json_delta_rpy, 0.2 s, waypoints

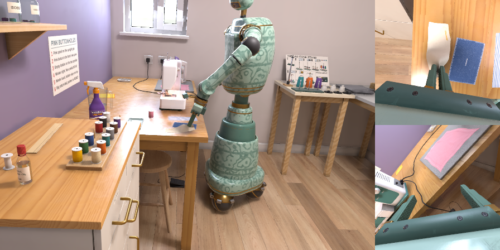R 184 -348 834, 84 -23 -49, -45 -80 -40, 110. L 417 534 793, 33 -7 -94, -21 -98 0, 7. Base. Camera 583 1945 1278, -10 -94 -33, -99 9 6

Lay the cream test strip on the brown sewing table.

{"right": {"position": {"x": 0.0, "y": -0.2, "z": -0.1}}, "left": {"position": {"x": -34.1, "y": 1.9, "z": -25.6}, "grip": 0.35}, "base": {"forward": 0.4, "left": 0.0, "turn_left": 0.0}}
